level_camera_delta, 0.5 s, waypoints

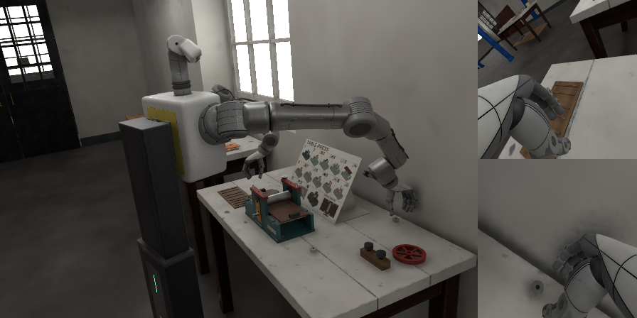R 573 732 1388, 0 100 0, 92 0 39, 57, tips 13 14 134, 25 88 135, 6 85 136, -11 89 132. L 9 690 1835, -1 100 0, 95 0 -32, 38, tips 14 -24 134, 25 -78 136, 7 -78 135, -12 -78 131. Base. Camera 794, -3 31 95, 99 11 0

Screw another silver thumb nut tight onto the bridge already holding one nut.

R500507506500500500491t501506500i500495500m500494500r500495500 L500500500500500500501t500501500i500500500m500500500 B500500500
